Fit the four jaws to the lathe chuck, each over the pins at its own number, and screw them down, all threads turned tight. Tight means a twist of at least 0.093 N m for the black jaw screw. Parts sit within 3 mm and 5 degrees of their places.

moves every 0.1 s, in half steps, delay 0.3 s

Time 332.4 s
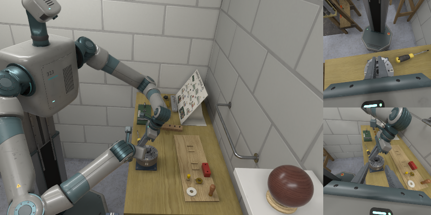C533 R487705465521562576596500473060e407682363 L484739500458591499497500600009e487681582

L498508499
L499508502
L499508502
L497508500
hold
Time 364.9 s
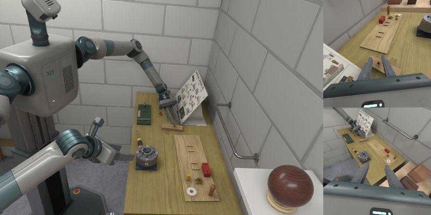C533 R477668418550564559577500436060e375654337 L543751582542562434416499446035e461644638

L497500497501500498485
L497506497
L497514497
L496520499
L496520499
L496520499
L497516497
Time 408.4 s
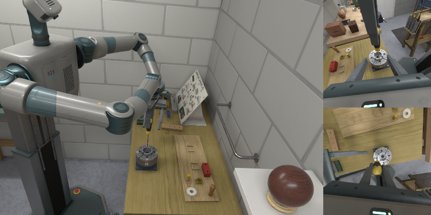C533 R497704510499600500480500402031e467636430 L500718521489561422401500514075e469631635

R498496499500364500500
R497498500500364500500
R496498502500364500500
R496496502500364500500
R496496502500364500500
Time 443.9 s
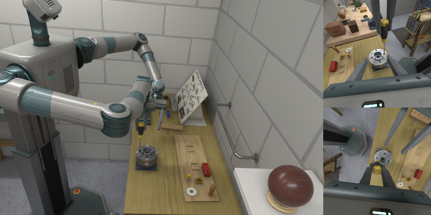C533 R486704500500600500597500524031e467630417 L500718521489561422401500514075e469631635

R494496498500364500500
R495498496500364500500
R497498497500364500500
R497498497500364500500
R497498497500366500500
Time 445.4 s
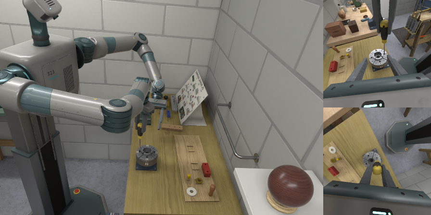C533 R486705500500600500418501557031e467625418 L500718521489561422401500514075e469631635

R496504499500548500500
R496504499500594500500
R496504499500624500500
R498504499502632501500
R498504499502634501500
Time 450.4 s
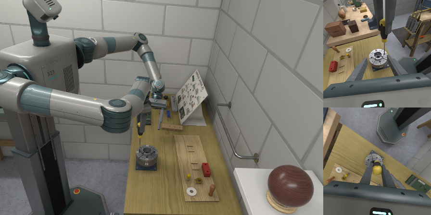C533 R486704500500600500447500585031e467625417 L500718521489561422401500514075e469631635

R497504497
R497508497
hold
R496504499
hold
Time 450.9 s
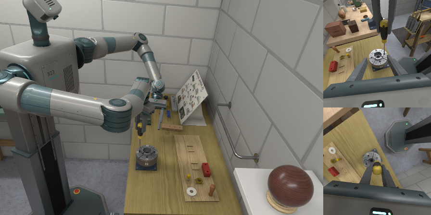C533 R486705500500600500419500558031e467625418 L500718521489561422401500514075e469631635

hold
R497504497500546500500
R496504499500592500500
R497504500500624500500
R497504500500632500500
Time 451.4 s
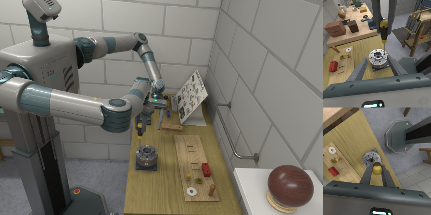C533 R486705500500600500420500559031e467625418 L500718521489561422401500514075e469631635

R498504499502634501500
R498504499502636501500
R498504499500636500500
R497504500500636500500
R496504499501636498500
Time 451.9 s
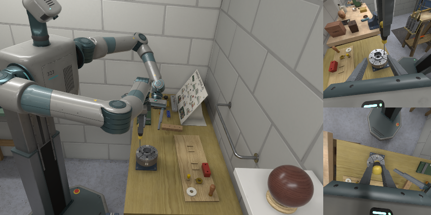C533 R486706500500600500500500600031e467627418 L500718521489561422401500514075e469631635

R497504497501636498500
R497504497501634498500
R500504497500634500500
R500504497500634500500
R498504499500636500500
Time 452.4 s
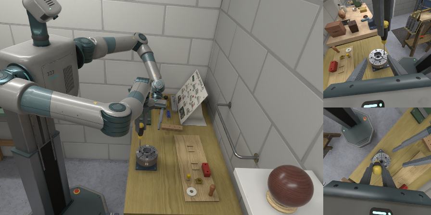C533 R486706500500600500587500549031e467629418 L500718521489561422401500514075e469631635

R497504497500636500500
R497506497501636498500
R495506496501636498500
R495506496501634498500
R497506497500634500500
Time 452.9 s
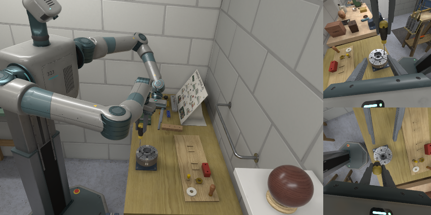C533 R487706500500600500587500450031e466633418 L500718521489561422401500514075e469631635

R497506497500636500500
R497506497500636500500
R495506496500636500500
R495504496500628500500
R495498496500586500500
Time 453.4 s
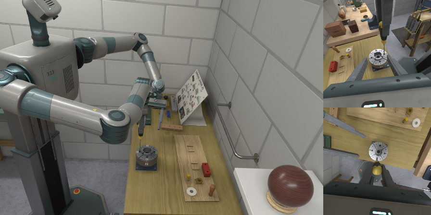C533 R487706500500600500500500400031e466637417 L500718521489561422401500514075e469631635

R497490497500530500500
R497488497500462500500
R497488497500410500500
R497494500500378500500
R497496500500368500500
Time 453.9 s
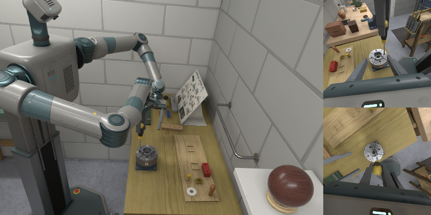C533 R487705499500600500441500420031e465640417 L500718521489561422401500514075e469631635

R497496500500366500500
R497498500500364500500
R499498502500364500500
R497498500500364500500
R496496502502364501500
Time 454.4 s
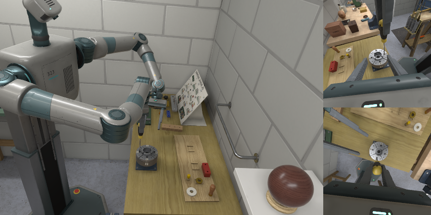C533 R486704500500600500530500405031e466636417 L500718521489561422401500514075e469631635

R494496500502364501500
R496496499500364500500
R496498499500364500500
R496498499500364500500
R496498499500366500500
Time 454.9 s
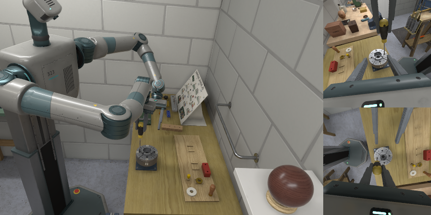C533 R486704500500600500598500480031e466632417 L500718521489561422401500514075e469631635

R496496499500366500500
R496498499500364500500
R496498499500364500500
R496498499500364500500
R495496496500364500500
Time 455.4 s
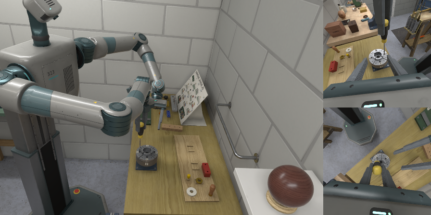C533 R486704500500600500565500576031e467629418 L500718521489561422401500514075e469631635

R495496496500364500500
R497498497500366500500
R497500497500382500500
R497502497500402500500
R497502497500436500500
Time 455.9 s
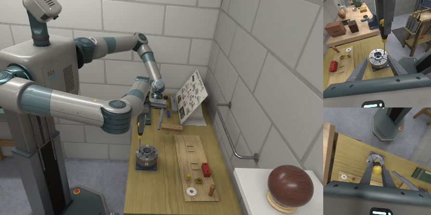C533 R486704500500600500465500594031e467626417 L500718521489561422401500514075e469631635

R497502497500466500500
R497504497
R496508499500496500500
hold
hold
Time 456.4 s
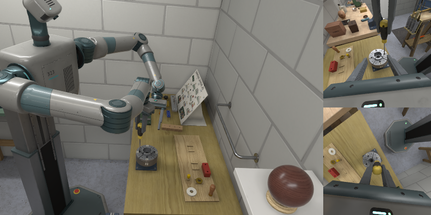C533 R486705500500600500420500559031e467626417 L500718521489561422401500514075e469631635

hold
R496506499500546500500
R497506500500594500500
R497506500500626500500
R497506500502632501500
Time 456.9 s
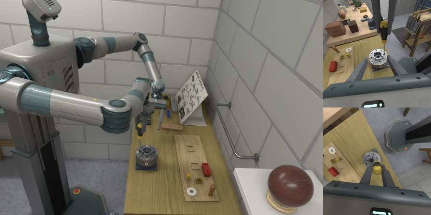C533 R486706500500600500420500560031e467626418 L500718521489561422401500514075e469631635

R498506499502634501500
R498506499500636500500
R498506499500636500500
R497506500500636500500
R497506497501634498500
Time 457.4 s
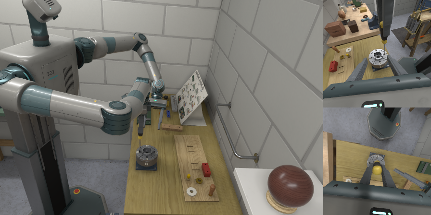C533 R486706500500600500502500600031e467628418 L500718521489561422401500514075e469631635

R497506497501634498500
R497506497501636498500
R498506499500636500500
R500506497500636500500
R500506497500634500500
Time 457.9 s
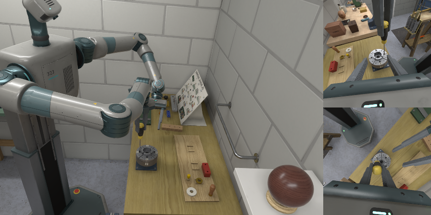C533 R486706500500600500587500549031e467630418 L500718521489561422401500514075e469631635

R498506496501636498500e496530499
R495506496501636498500
R495506496501636498500
R497506497500634500500
R497506497500634500500
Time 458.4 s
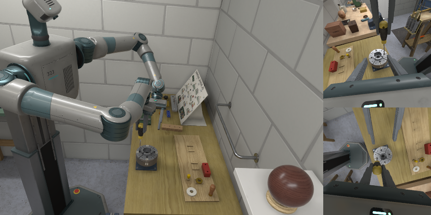C533 R487706500500600500586500449031e466634418 L500718521489561422401500514075e469631635

R497506497500636500500
R495506496500636500500
R495506496500636500500
R495504496500628500500
R495498496500586500500
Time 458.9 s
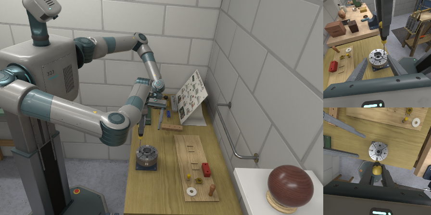C533 R487706500500600500500500400031e465639417 L500718521489561422401500514075e469631635

R497490497500530500500
R497488497500462500500e509460502
R498488499500410500500e510448501
R497494500500378500500
R497496500500368500500
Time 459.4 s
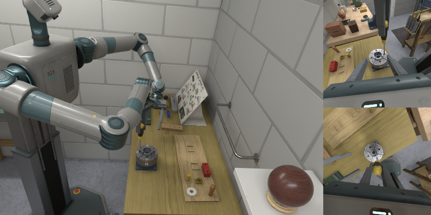C533 R486705499500600500440500420031e464644417 L500718521489561422401500514075e469631635

R497498500500366500500
R497498500500364500500
R497498500500364500500
R497496500500364500500
R496496502502364501500
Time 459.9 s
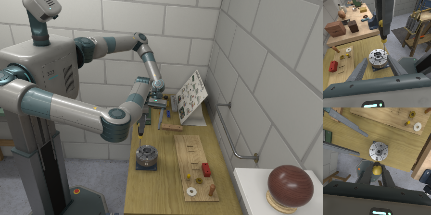C533 R487705500500600500530500404031e466635417 L500718521489561422401500514075e469631635

R496498499502364501500
R497498500500364500500
R497498500500366500500
R494496500500364500500
R496496499500364500500
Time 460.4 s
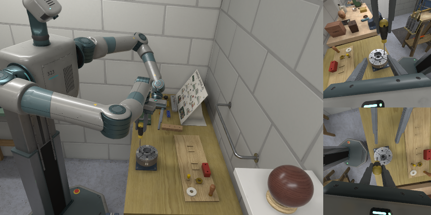C533 R487705500500600500598500480031e466631417 L500718521489561422401500514075e469631635

R494498498500364500500
R495498496500366500500
R494498498500364500500
R497496497500364500500
R496498499500364500500
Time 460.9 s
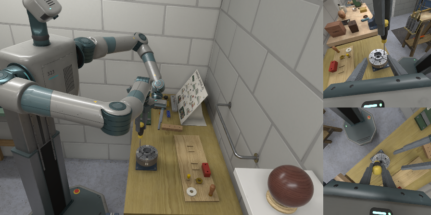C533 R486705500500600500566500575031e467628418 L500718521489561422401500514075e469631635

R497498497500364500500
R497498497500366500500
R497498497500382500500
R497500497500402500500
R497502497500436500500
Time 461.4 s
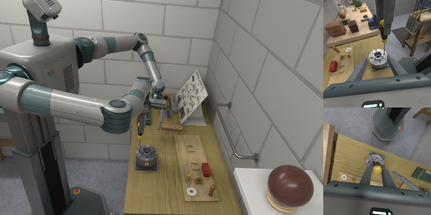C533 R486705500500600500466500594031e467626418 L500718521489561422401500514075e469631635

R497502497498466499500
R496504499
R496508499500496500500
hold
R497506497
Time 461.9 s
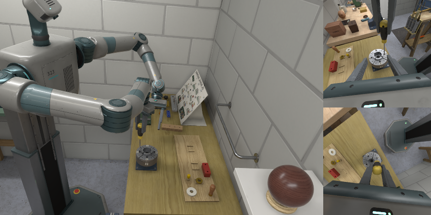C533 R486705500500600500420500560031e467625418 L500718521489561422401500514075e469631635

hold
hold
R496506499500546500500
R496506499500592500500
R496506499500612500500
R497506500500604500500
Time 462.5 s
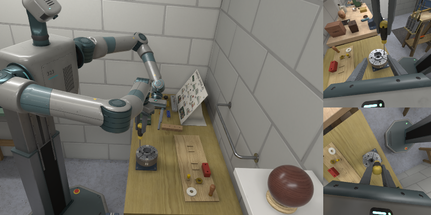C533 R486706500500600500419500559031e467626418 L500718521489561422401500514075e469631635

R497506500500594500500
R497506500500590500500
R497506497500590500500
R497506497500590500500
R497506497501590498500
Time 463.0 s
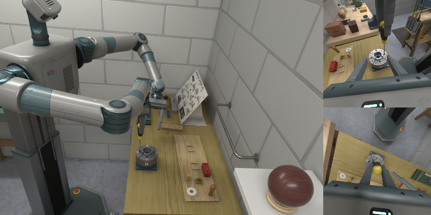C533 R486706500500600500478500598031e467627418 L500718521489561422401500514075e469631635

R497506497500590500500
R498506499500590500500
R498506499500590500500
R497506497500590500500
R497506497501590498500
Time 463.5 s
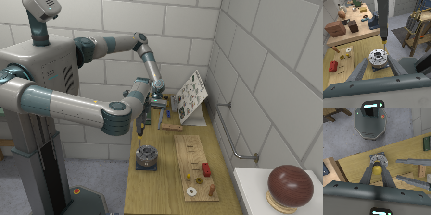C533 R486706500500600500545500589031e467629418 L500718521489561422401500514075e469631635

R497506497501590498500
R497506497500590500500
R498506499500588500500
R498506499500588500500
R497504497500590500500
